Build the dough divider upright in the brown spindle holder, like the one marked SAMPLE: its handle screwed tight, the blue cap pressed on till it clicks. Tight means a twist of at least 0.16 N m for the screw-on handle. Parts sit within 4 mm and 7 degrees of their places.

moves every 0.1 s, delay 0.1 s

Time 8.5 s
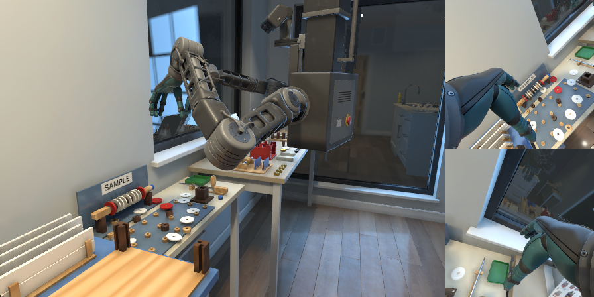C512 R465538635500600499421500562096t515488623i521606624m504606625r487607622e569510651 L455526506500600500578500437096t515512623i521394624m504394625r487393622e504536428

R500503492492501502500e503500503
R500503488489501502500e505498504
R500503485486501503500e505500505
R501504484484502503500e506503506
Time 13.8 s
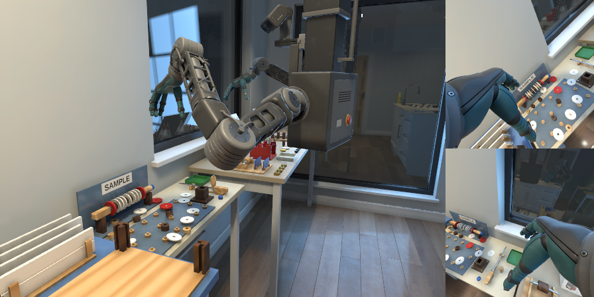C512 R519519648485591460407500536096t515488623i521606624m504606625r487607622e631515673 L455526506500600500578500437096t515512623i521394624m504394625r487393622e504536428

Li502500500m501500500r500542494
Li502500500m502500500r502563467
Lr503551448
Lr503523456
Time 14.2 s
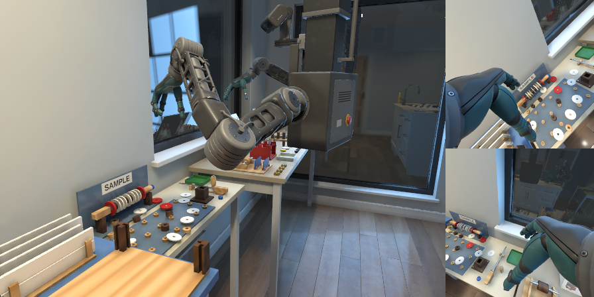C512 R519519648485591461407500536096t515488623i521606624m504606625r487607622e631515673 L455526506500600500578500437096t515512623i523395624m505394625r488450602e504536428

hold
Lr500500492
Lr500499496
hold
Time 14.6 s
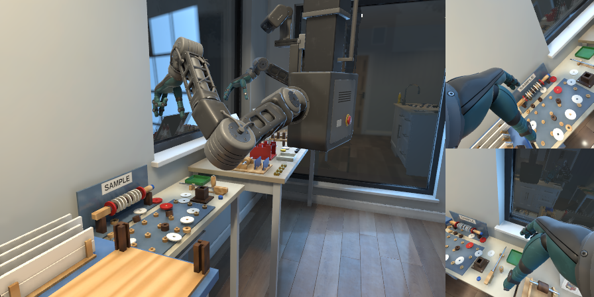C512 R519519648485591461407500536096t515488623i521606624m504606625r487607622e631515673 L455526506500600500578500437096t515512623i523394624m506394625r490460568e504536428

Le495507505
Le492512508
R500500500 Le492512508
Le493510508
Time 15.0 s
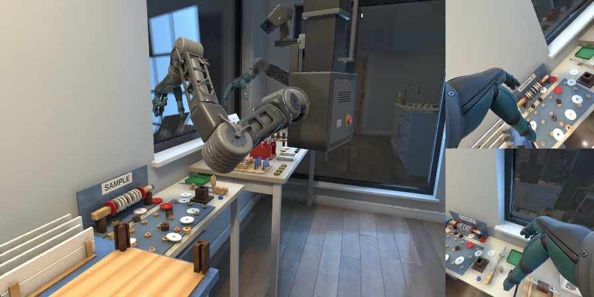C512 R519519648485591461407500536096t515488623i521606624m504606625r487607622e631515673 L455526506500600500578500437096t515512623i523394624m506394625r490459566e502539430

Le493511508
Le492512510
L500500500e492512510
Le492512511
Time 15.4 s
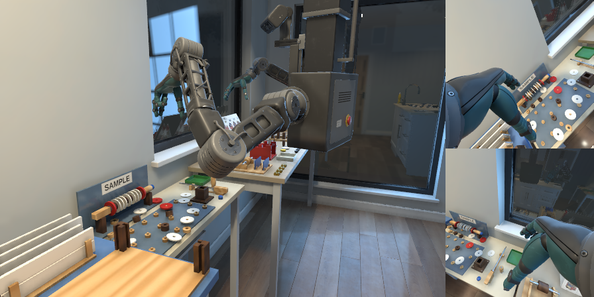C512 R519519648485591461407500536096t515488623i521606624m504606625r487607622e631515673 L455526506500600500578500437096t515512623i523394624m506394625r490459566e499544434

Le491513513
Le490513515
L500501501t500496501i500506501m500505500e491513514
L502507508500502500500t500488501i500515501m500512500e498506505
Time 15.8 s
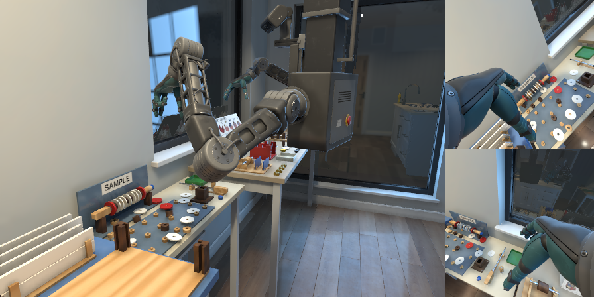C512 R519519648485591461407500536096t515488623i521606624m504606625r487607622e631515673 L455526506500600500578500437096t515512623i523395624m506394625r490459566e496549440

L505514518500506500500i501514501m500512500e507498493
L509523528500509500500t500487500i501511500m500512500e510495489
L511529536500512500500t500488500i500511500m500512500e506499494
L512532541500513499500t500487500i500511500m500512500e501501499
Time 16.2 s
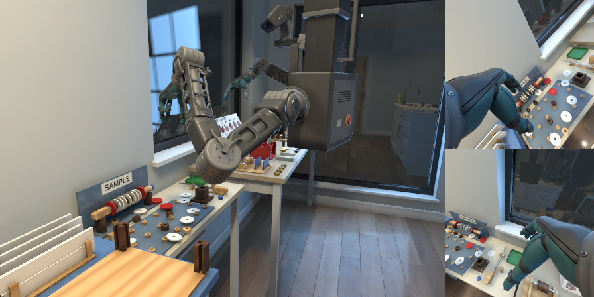C512 R519519648485591461407500536096t515488623i521606624m504606625r487607622e631515673 L458534515500600500571500430072t515497624i524412626m506409625r490459566e497549439

L512532542501513499500t500498500i500499500m500503500e499499500
L512533542501514500500t500490500i500503500m500504500r500500499e497496501
L512533541501514500500t500498500i500503500m500504500e494496504
L512532542501514500500t500496500i500504500e490490505
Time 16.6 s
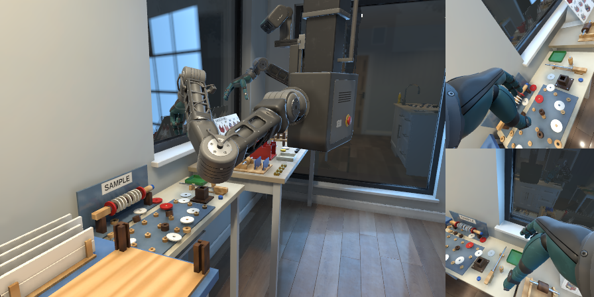C512 R519519648485591461407500536096t515488623i521606624m504606625r487607622e631515673 L464548533501600499555499417054t515487624i524418626m506417625r490459566e496548439

L512532543501513500500t500493499i500503499m500504499e486485505
L512532541501513500500t501479497i499509499m500510498r500500498e484499514
L511531540501513499500t500496500i500503500m500503500r499500500e484523527
L511531542501513499500t500507501i500498501m500498501r500500501e486535536
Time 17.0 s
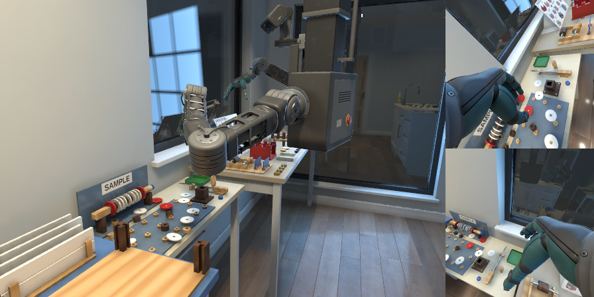C512 R519519648485591461407500536096t515488623i521606624m504606625r487607622e631515673 L470562550501600499538499408033t516474623i523426625m506426624r490459565e491544442

L512532542501513500500e490535538
L512533541501513500500
L512533541501513500500
L512532542501513500500
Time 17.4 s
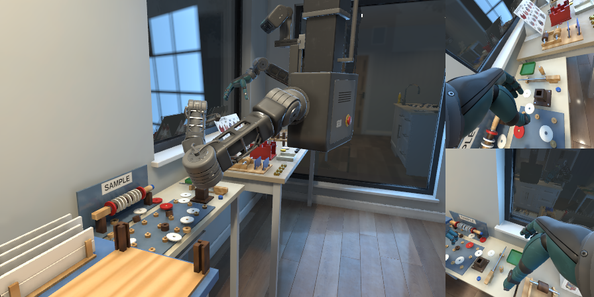C512 R519519648485591461407500536096t515488623i521606624m504606625r487607622e631515673 L476577568502600499519499402048t515484625i524422626m506422625r490459566e486559459

L512532542501513500500
L512532541500513500500
L512532541500513500500
L512532542501513500500
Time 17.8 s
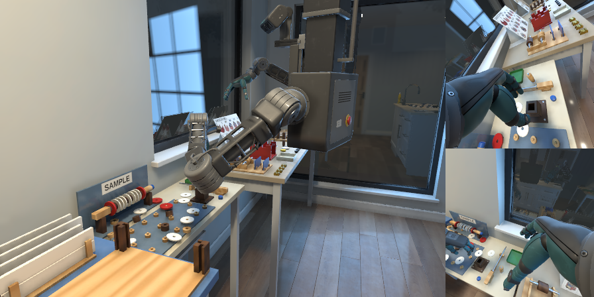C512 R519519648485591461407500536096t515488623i521606624m504606625r487607622e631515673 L482591586502600499499499400048t515485625i524422626m506422625r490459566e486569475

L512532542501513500500
L512532541501513499500
L512532541501513499500
L512532541501513500500
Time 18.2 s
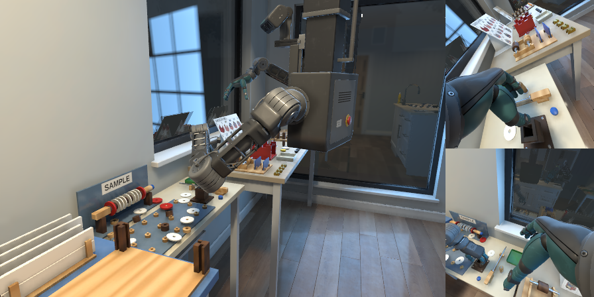C512 R519519648485591461407500536096t515488623i521606624m504606625r487607622e631515673 L487605604503600499480500402048t515485625i524422626m506422625r490459566e488575492

L512532540500513500500
L510526533500511500500
L507519525501508500500
L503511513501504500500
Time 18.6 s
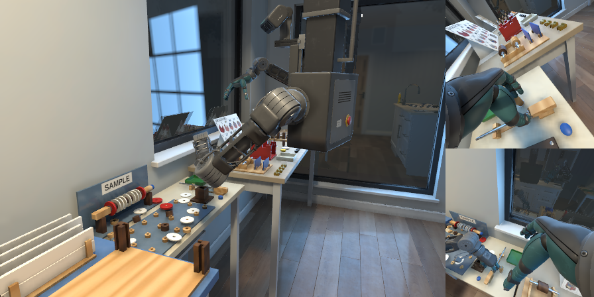C512 R519519649485591461407500536096t515488623i521606624m504606625r487607622e631515673 L493617619503600498463500407048t515485625i524422626m506422625r490459566e491577509

L501504504
L500500500
hold
L500500500
L501509496
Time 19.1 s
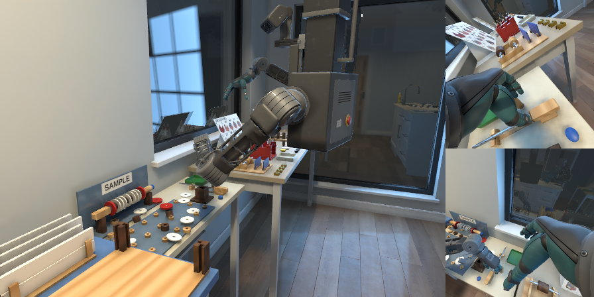C512 R519519648485591461407500536096t515488623i521606624m504606625r487607622e631515673 L493619621503600499461500408048t515485625i524422626m506422625r490459566e493577513

L502521492500501500500
L503527492
L502526494500501500500
L501522496
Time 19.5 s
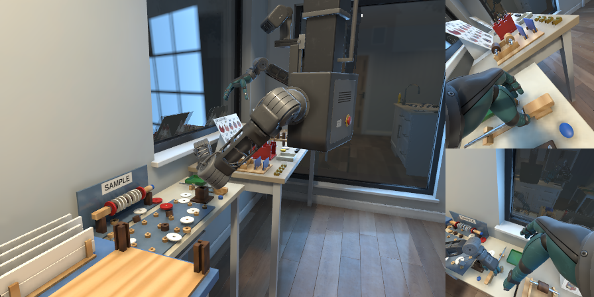C512 R519519648485591461407500536096t515488623i521606624m504606625r487607622e631515673 L494626619503600499460500408048t515485625i524422626m506422625r490459566e494579511

L501518498
L500511499
hold
hold
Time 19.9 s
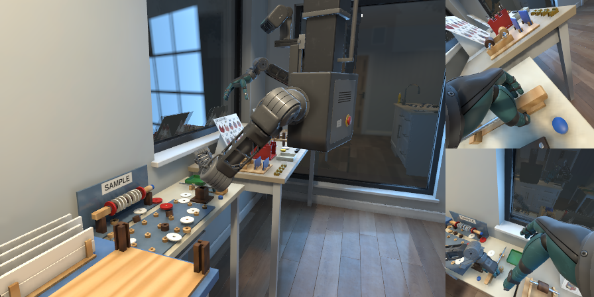C512 R519519648485591461407500536096t515488623i521606624m504606625r487607622e631515673 L494634618503600499459500409048t515485625i524422626m506422625r490459566e496581510

L500500500
Lt500495500i500505500m500504500
Lt500494500i500506500m500505500
Lt500494500i500507500m500505500
